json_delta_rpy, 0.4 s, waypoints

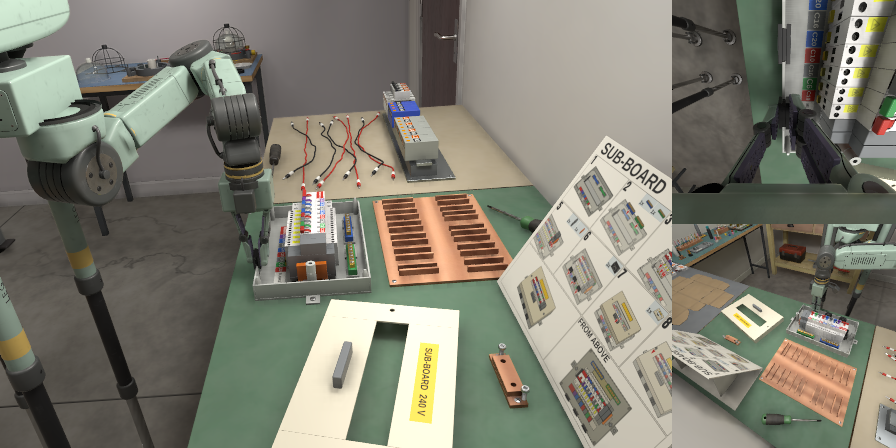R 514 -31 50, 0 0 -100, 100 0 0, 12. Base. Camera 664 -850 527, -1 88 -47, 100 -3 -6

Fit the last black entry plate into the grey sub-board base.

{"arm": {"position": {"x": 0.0, "y": 0.0, "z": -8.1}, "rotation": {"roll": 0.1, "pitch": 0.0, "yaw": 0.0}, "grip": 0.00}, "base": {"forward": 0.2, "left": -0.1, "turn_left": 0.0}}
